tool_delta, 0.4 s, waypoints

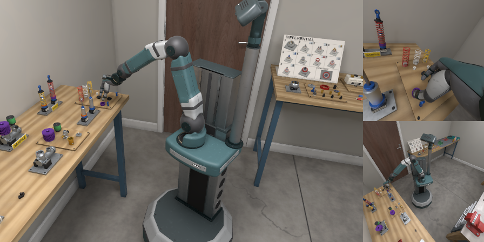R -396 739 1353, -38 91 -19, -46 -1 89, 20, tips 15 22 124, 16 71 125, 6 43 74. Base. Camera 790, 3 54 84, 100 -6 0

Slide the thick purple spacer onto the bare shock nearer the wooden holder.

R489493529500500500501t500500500i500500500m500500500 B500500500
